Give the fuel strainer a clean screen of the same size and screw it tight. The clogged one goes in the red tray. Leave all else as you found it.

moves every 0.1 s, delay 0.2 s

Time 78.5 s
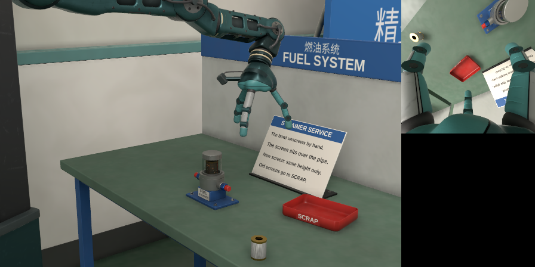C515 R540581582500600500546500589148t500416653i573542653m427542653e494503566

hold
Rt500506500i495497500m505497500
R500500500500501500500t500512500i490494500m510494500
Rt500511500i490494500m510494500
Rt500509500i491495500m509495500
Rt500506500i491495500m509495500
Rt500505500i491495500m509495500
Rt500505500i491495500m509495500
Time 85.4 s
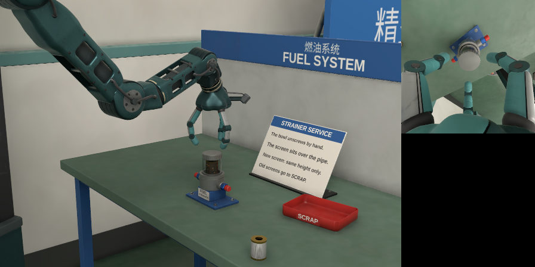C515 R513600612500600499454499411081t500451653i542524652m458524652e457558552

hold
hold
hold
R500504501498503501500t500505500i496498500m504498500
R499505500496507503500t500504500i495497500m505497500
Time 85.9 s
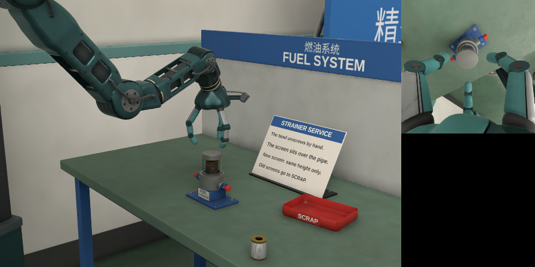C515 R512598611500600500454500411081t500451653i542524652m458524652e457558552

R499507500494509504500t500513498i484491497m516491497
R499510501493510504500t500502500i498499500m502499500
R500515503493507504500t500499500
R501517503493503505500i506504501m494504501
R501516501494501504500
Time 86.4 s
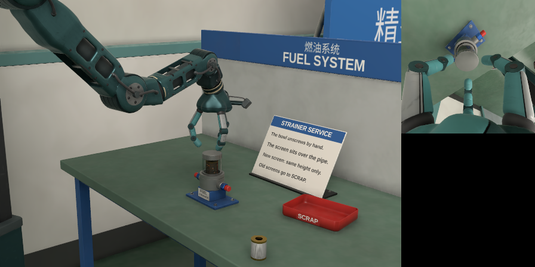C515 R512602611494600492443490418059t500460652i532518651m468518651e459554556

R501513500495500503500
R500508499
R500503499499500501500
hold
R500500501
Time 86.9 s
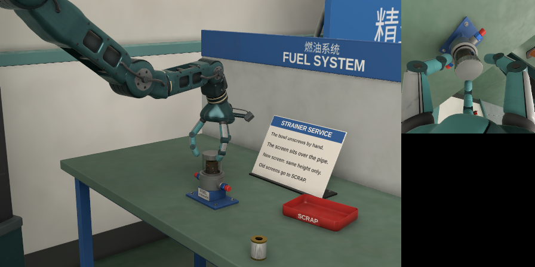C515 R512610611487598482442478422072t500456652i538522652m462522652e463547561

hold
hold
hold
Rt500505500i496498500m504498500
hold
Ri496498500m504498500
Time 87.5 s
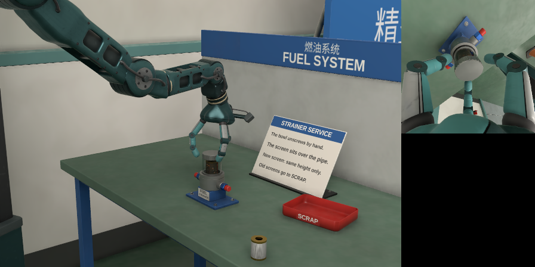C515 R512610611487597482442477422071t500456652i538522652m462522652e463547561

Rt500505500i496498500m504498500
Ri496498500m504498500
Rt500505500i496498500m504498500
Rt500504500i496498500m504498500
Rt500504500i496498500m504498500
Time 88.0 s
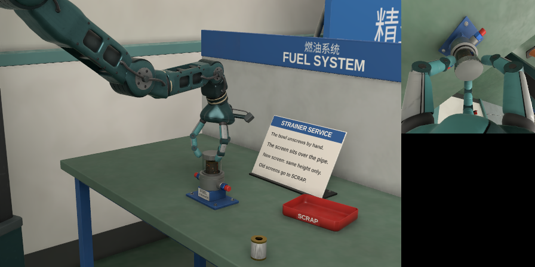C515 R512610611487597482442477422057t500464652i532519652m468519652e463547561

Rt500501500i499500500m501500500
Rt500510497i488493496m512493496
Rt500520492i476486489m524486489
Rt500527489i468481483m532482483
R500499500500496500500
R500499500500491500500t500525490
R499499501500483500500
R499499501500474500500
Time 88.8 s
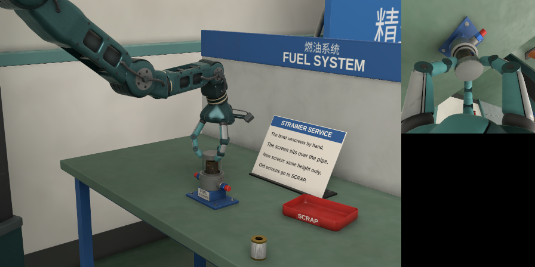C515 R512610611487597481445478420050t500468652i529517652m471517652e463547561

R499499501500463501500
R499499501499451501500
R499499501499444500500
R499499501500442500500
R500499500500442501500
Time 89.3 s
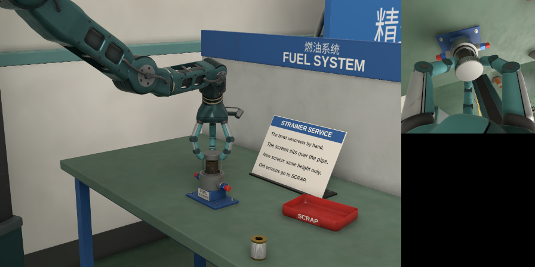C515 R512610612502597477506477403050t500468652i529517652m471517652e465545561

R500499500500442501500
R501499500500442500500
R501499500500442500500
R501498500500442500500
R502499500500442500500
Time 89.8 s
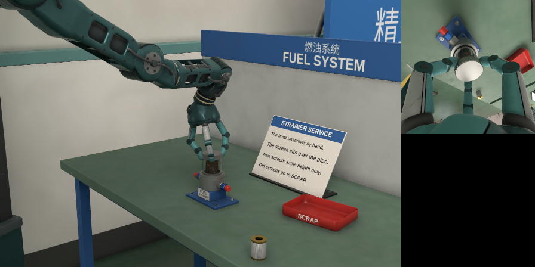C515 R512610611520597491589478460050t500468652i529517652m471517652e469538564

R502498500499442499500
R501498500500441499500
R502498501500444499500
R502498501500449499500
R502498502500452499500
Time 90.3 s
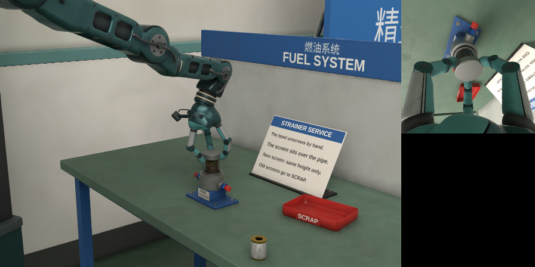C515 R512610611517598514577478560050t500468652i529517652m471517652e472528569

R503498503500450499500
R503498503500446499500
R503498504501444499500
R502498504501443499500
R502498504501442499500
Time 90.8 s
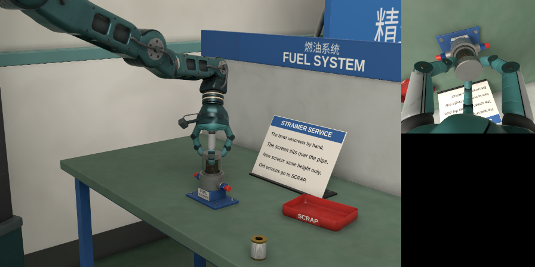C515 R512610610498598522495478597050t500467652i529517652m471517652e469530569

R502498504501442499500
R501498504501442499500
R500498505501442499500
R500498504501442500500
R499498504501442500500
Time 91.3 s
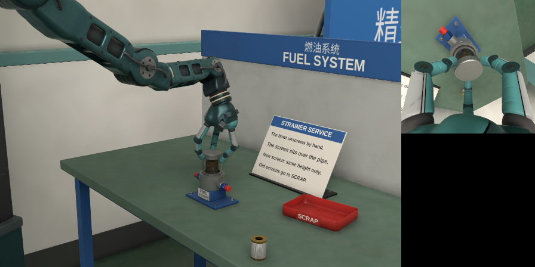C515 R513610611479597508412477542050t500467652i529517652m471517652e465541566

R499498504502442500500
R499498503501445500500
R499498503501464500500
R500498502501486500500
hold
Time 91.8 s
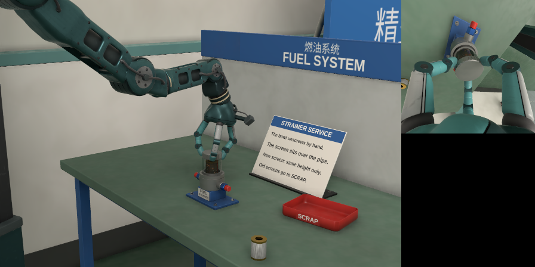C515 R513610611482597486419477445050t500468652i529517652m471517652e463546562

hold
R500500500500500500500
hold
hold
hold
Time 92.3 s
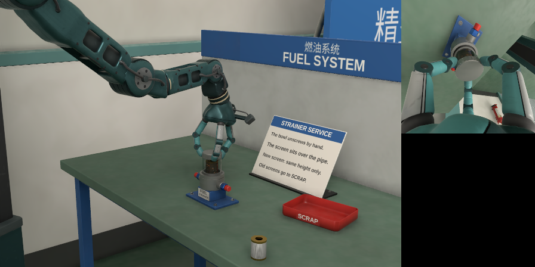C515 R513610611483598486423478440050t500468652i529517652m471517652e463547562

R500499501500502500500t500522491i471484485m528484486
R500498501500503500500t500510497i486492495m513492495
R500498501500506501500t500499500i500500501m500500501
R501498501500513501500t500499500i501500500m499500500
R500498500500530500500t500499500i501500500m499501500
R500500499499547500500t500498500i501500499m499501499
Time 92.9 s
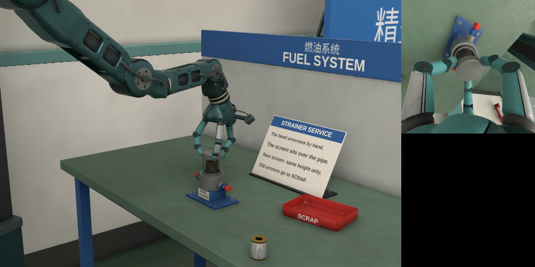C515 R513609611482597487420478444052t500467652i530517652m471517652e463547562

R499501498499554500500t500496500i502501499m497502500
R499500498500556500500t500494500i503502499m495503500
R500500498500556499500i503502500
R500500498499556500500
R499500499499556500500
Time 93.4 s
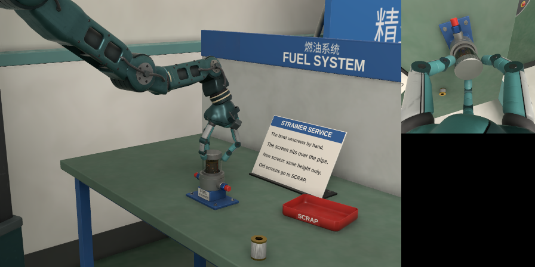C515 R512609611478597505405477520060t500462652i534519652m467519652e463544564

R499499499500555500500
R498500499500555500500
R499500499500556500500
R499499500500556500500
R499499500500555500500
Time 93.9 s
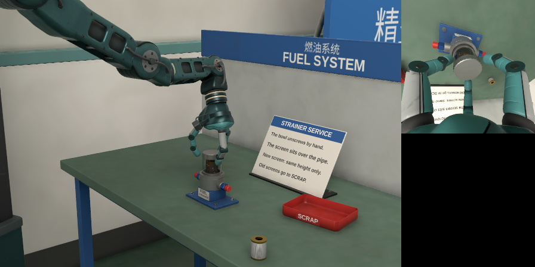C515 R512609611493597522470477593066t500459652i536521652m465520652e467536568

R499499500500555500500e512475506
R499500500500555500500
R499499501500556500500
R499500501500556501500e500511494
R499500501500555500500
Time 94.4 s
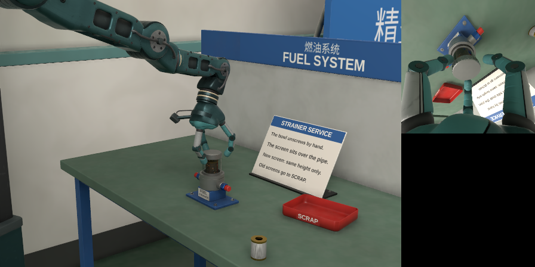C515 R512609611516597517566477572066t500459652i536521652m465520652e471526570

R500501500500555500500
R501500501500556500500
R501500501500556500500
R500500501500555500500
R501500501501555500500
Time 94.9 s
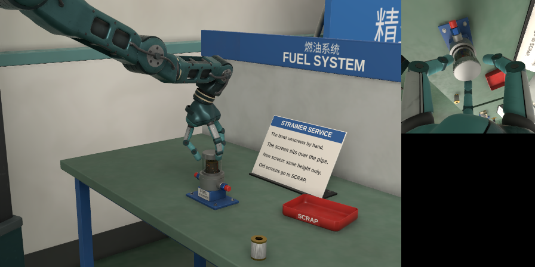C515 R512609612522597495595477479066t500459652i536521652m465520652e470535566

R502500501501556500500
R501500500500556500500
R501500500500555500500
R501500501500555499500
R501501500500555499500
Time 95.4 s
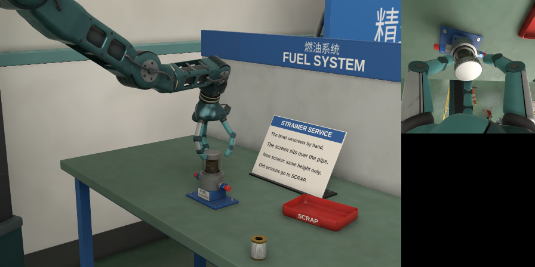C515 R512609612506597478529477407066t500459652i536521652m465520652e466543562

R501500500500552500500
R500500500500532500500
R500500500500511500500
hold
R500500500
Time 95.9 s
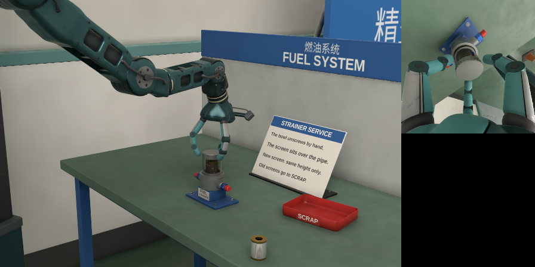C515 R513609612487597481445477420066t500459652i536521652m465520652e464546562

Rt500502500i498499500m502499500
Rt500504500i496498500m504498500
hold
Rt500504500i496498500m504498500
Rt500504500i496498500m504498500
Rt500504500i496498500m504498500
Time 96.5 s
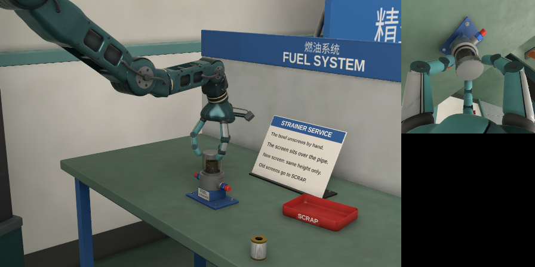C515 R513609612487597482444477420059t500462652i533519652m467519652e464546562

Rt500504500i501500500m499500500
Rt500504500
Rt500500501i498499499m502499499
Rt500506498i488493497m512493497
Rt500514495i479488493m521488493
Rt500519492i474485489m525485489
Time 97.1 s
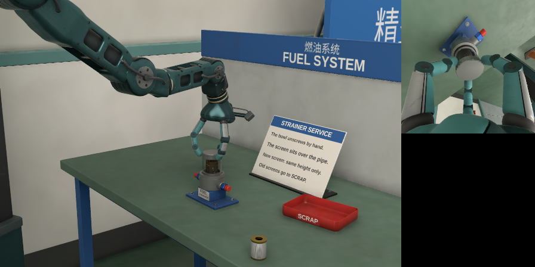C515 R513609612487597482444477420054t500467653i532518652m469518652e464546562

R500499500500499500500
R499499500500490500500
R499499500500479500500
R498499500500464500500
R498499499500452500500
R498499499500446500500
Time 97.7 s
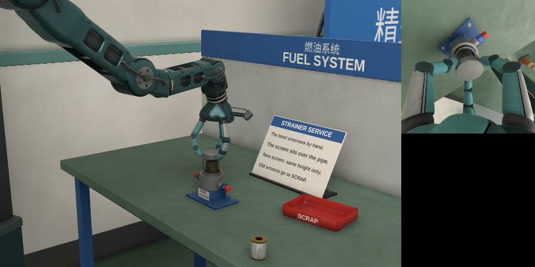C515 R512609612490597480457477413050t500469651i530517652m471517652e464546561

R499499499500445500500
R499499498500445500500
R500499498500445500500
R501499499500445501500
R501499499500445501500
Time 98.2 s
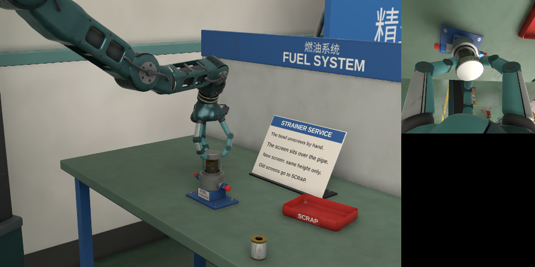C515 R512609612512597480548477415050t500469651i530517652m471517652e466543562

R502499499500445500500
R503499499500445499500
R503499500500445499500
R503499501499445500500
R504499501499444500500i477485489m524485489
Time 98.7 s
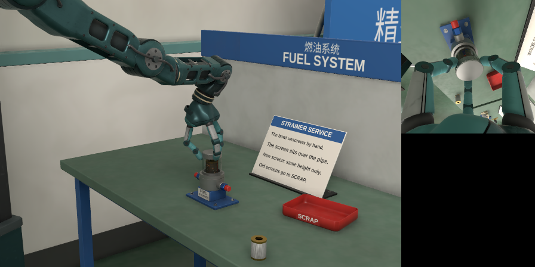C515 R511609611523597500597477498050t500469651i530517652m471517652e470535566

R504499502500444499500i477485489m524485489
R504499503500444499500i477485489m523485489
R503499503500445499500i477485489m523485489
R503499504500445499500i477485489m523485489
R503499504500444499500i477485489m523485489
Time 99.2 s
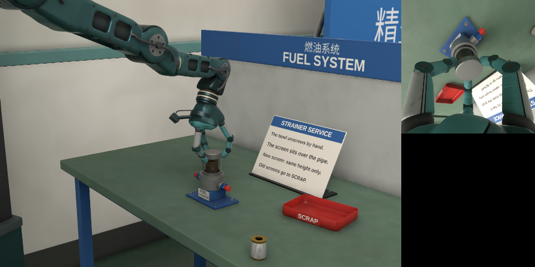C515 R512609610511598519552478583050t500469652i530517652m471517652e471528570

R502499505501444499500i477485489m523485489
R501499505501444499500i477485489m523484489
R500499506500444499500i477485489m523484489
R500499506500444499500i477484489m523484489
R499499505501445500500i477484489m522484489
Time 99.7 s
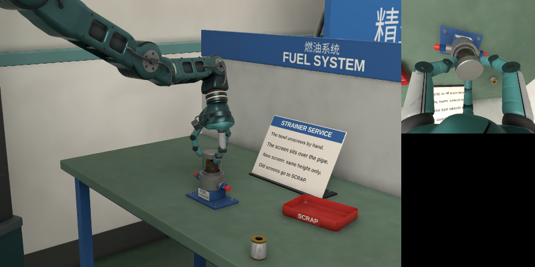C515 R513609610489597520455477586050t500469651i530517652m471517652e466538567

R499499505501445500500i477484489m522484489
R498499504501445499500i477484489m522484489
R497499504501445500500i477484489m522484489
R497499503501444500500i477484489m522484489
R497499503501448500500i477484489m522484489
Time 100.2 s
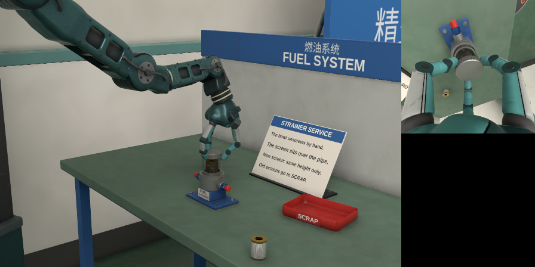C515 R513609611477597500403477505050t500469651i530517652m471517652e463544564

R497499502501468500500i477484489m522484489
R498499501501489500500i477483489m522484489
Ri477483489m522483490
Ri477483489m522483490
Rt500513496i482487493m517487493
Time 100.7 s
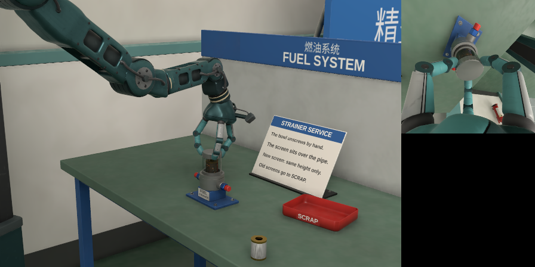C515 R513609612483597486423478441050t500469651i530517652m471517652e463547562

R498499500500501500500t500505499i494495498m506495498
R498499500500503500500t500499500i501500500m499500500
R499500500500507500500t500499500
R499500500500513500500t500499500i501501500m499501500
R499500499500530500500t500498500i501501500m498501500
R499500498500547501500t500494500i504502500m495503500
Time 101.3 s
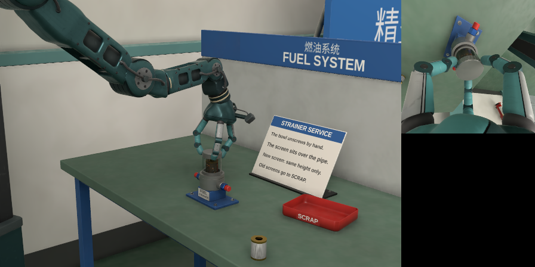C515 R513609612482598488418478447054t500467652i532518652m469518652e463547562

R500500498500554500500t500493500i504502500m496502500
R500500499499555500500t500493500i502501500m497502500
R500500499499556500500t500497500
R500499499500556499500
R499499499500555499500t500501500
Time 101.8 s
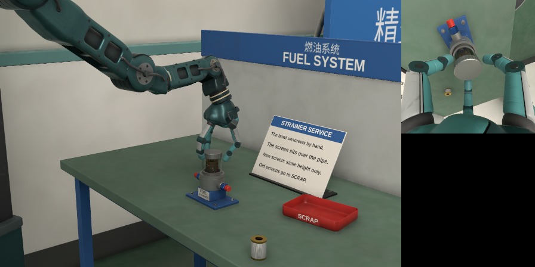C515 R512609611478597507408477530066t500458652i536521652m465520652e463544564

R499499499500555500500
R499500500500556500500
R499500500500556500500
R498499500500555500500
R499499500500555500500
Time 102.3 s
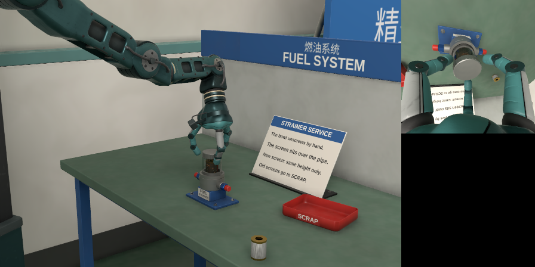C515 R512609611496597522480477595066t500458652i535520652m465520652e466537568

R499500500500556500500
R499500500500556500500
R499500500500555500500
R500499501500555500500
R500500501500556500500
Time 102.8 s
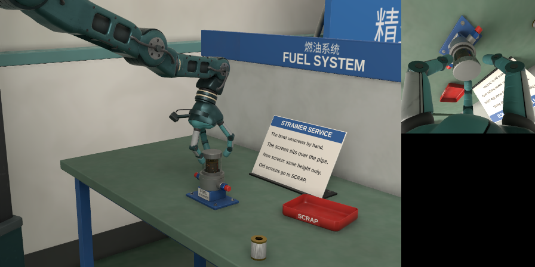C515 R512609611518597515573477565066t500458652i535520652m465520652e470530569

R500500501501556500500
R500500501501556500500
R501500501500555500500
R501500501500555500500
R501500501500556500500
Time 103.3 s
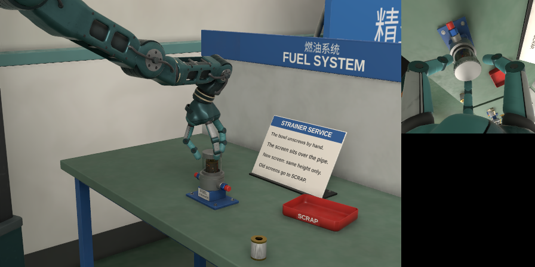C515 R512608612522597492592477469066t500458652i535520652m465520652e469536565

R501500501501556500500
R501500500501555500500
R501501499500555500500
R501500500500555500500
R501500500500555499500
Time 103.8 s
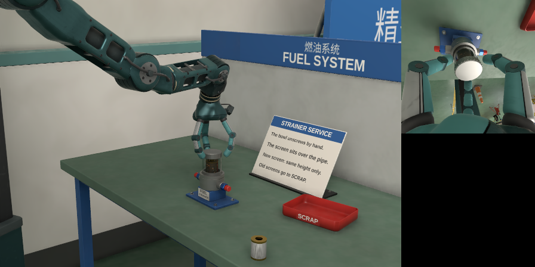C515 R512608612504597478519477404066t500458652i535520652m465520652e466544562

R501500500500552499500
R500500501500533500500
hold
hold
hold
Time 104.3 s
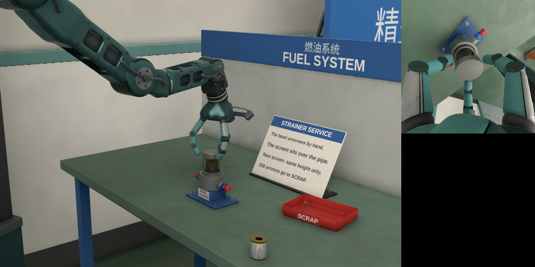C515 R512608612487597482444477421066t500458652i535520652m465520652e464547561

hold
R500500500500500500500t500502500i498499500m502499500
Rt500504500i496497500m504498500
Rt500504500
Rt500504500i496497500m504498500
Rt500504500i499500500m504498500
Rt500504500m504498500
Rt500504500m499500500
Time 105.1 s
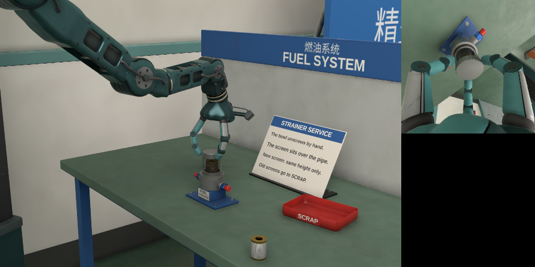C515 R512608612487597481444477420058t500463652i532519653m468518652e464546561

Rt500504500
Rt500501500
Rt500506498i490494497m510494497
Rt500513495i480489493m520489493
Rt500519493i474485489m526485489
R499500500500498500500m524486489
R499500499500490500500
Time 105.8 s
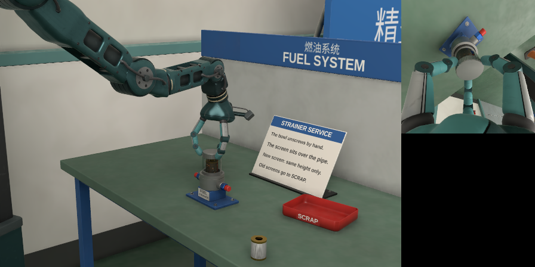C515 R512609612487597482444477420051t500468652i531518652m471517652e464546561

R499499499500480500500
R498499499500465500500
R498500499499452500500
R498499499499446500500
R499499498500445501500
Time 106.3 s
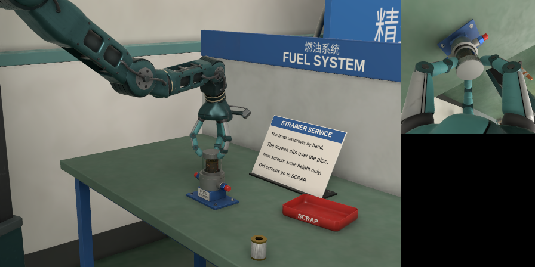C515 R512609612494597479471478407050t500469652i531518652m471517652e464547561

R499500498500444501500
R500499498500444500500
R501499498500445500500
R501500499500445500500
R502500499500445500500
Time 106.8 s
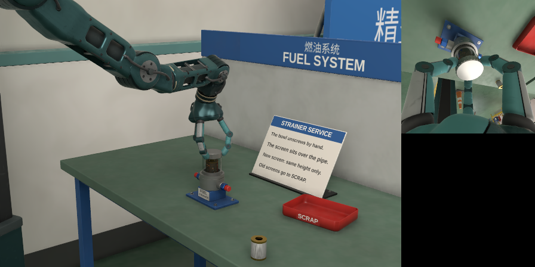C515 R511609611516597483564477427050t500469652i530518652m471517652e467542563

R502499500499445500500
R503499500499444500500
R503500501500444500500
R503499501500445499500
R503499502500445499500
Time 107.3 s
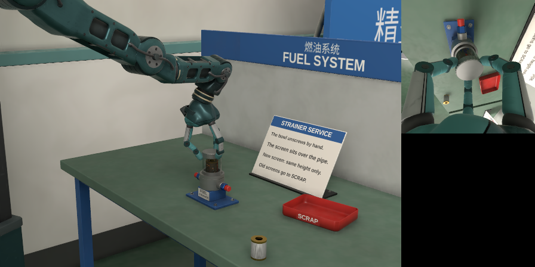C515 R511608611522597504596478518050t500469652i530517652m471517652e470534567

R503500503500444499500
R503500503500444499500
R502499504500444499500
R502500504500444499500
R501500504500444500500
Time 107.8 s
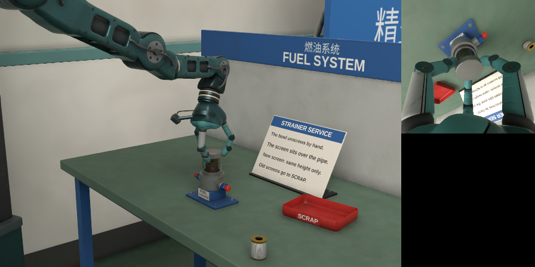C515 R512608610507597521534478591050t500469652i530517652m471517652e469532568

R500500505500444500500
R500500505501445499500
R499500504501445499500
R498500504501444500500
R498500504500444500500
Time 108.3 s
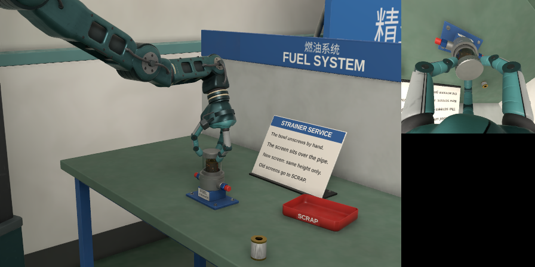C515 R513608610485597517439477576050t500469652i530518652m471517652e465540566

R497500503501445500500
R497500503501445500500
R497500502501444500500
R497500502500448500500
R497500501500468500500
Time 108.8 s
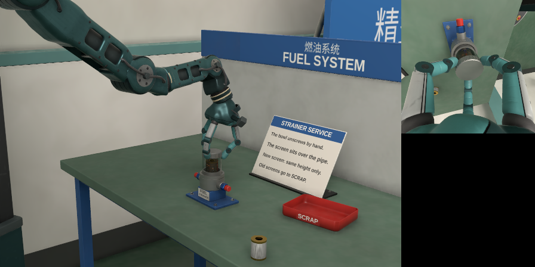C515 R513608611478597496404477485050t500469652i530518652m471517652e463545563

R498500500501488500500
hold
R498500499500500501500
hold
Rt500513495i482488493m518490493
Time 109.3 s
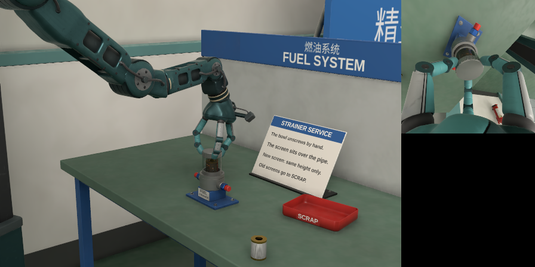C515 R513608612483598487423478440050t500469652i530518652m471517652e463547561

R498500499500501500500t500505498i493496498m506496498
R498500499500503500500t500499500i501500500m499500500
R499500499500507501500t500499500
R499500499500512500500t500499500i501501500m499501500
R498500499501526496500t500498500i502501500m498501500
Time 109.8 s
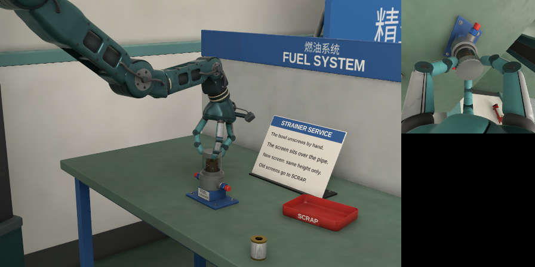C515 R513608612483598487422478442052t500468652i531518652m470517652e463547561

R498499498502540492500t500494500i505503500m495503500
R498499498502546491500t500493500
R498499499501547490500t500494500i502501500
R499499501498547490500t500498500
R499500502497546491500
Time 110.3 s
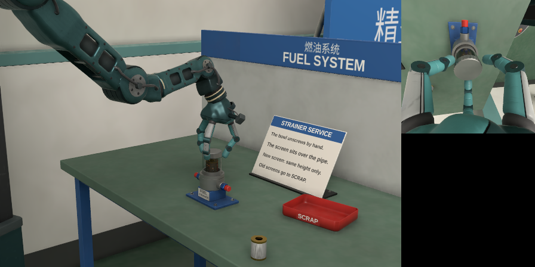C515 R512608611487599498401487492063t500461652i536521652m466520652e458551561

R500499502498539494500
R500500501499531498500
R501500500499528500500
R500499499500521500500
R500499499500510500500
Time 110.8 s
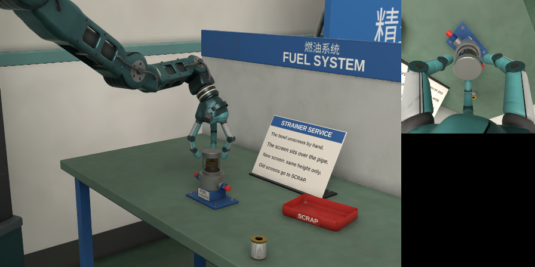C515 R512608611500600500423500564066t500459652i536521652m465520652e459542570

hold
hold
hold
Rt500504500i496498500m504498500
R500500500
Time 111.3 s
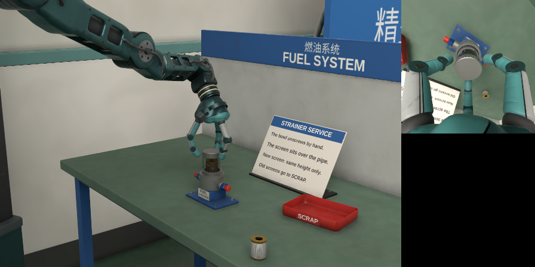C515 R512608611500600500437500577066t500459652i536521652m465520652e462532574

Rt500504500i496498500
Rt500504500i496498500m503498500
Rt500504500i496498500m503498500
Rt500504500i496498500m503498500
Rt500499500i499499500m503498500
